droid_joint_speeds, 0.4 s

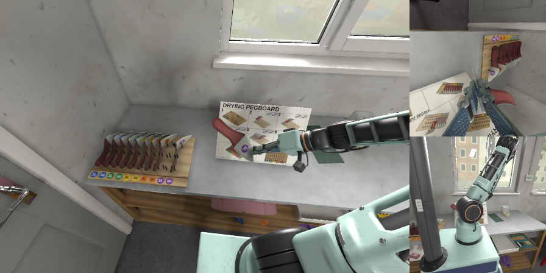R joints 76 31 49 130 35 43 -70, 399 -4 235, 24 69 -68, -29 72 62, 3. Torso joints 406. Base. Head 6 49. Camera -2 143 760, 66 7 -75, 10 -99 0

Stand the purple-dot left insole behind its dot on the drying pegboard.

[-0.75, 0.06, 0.15, -0.33, -0.49, -0.14, -0.08, 1.00, 0.000, 0.000, 0.000, 0.000, 0.00, 0.00]
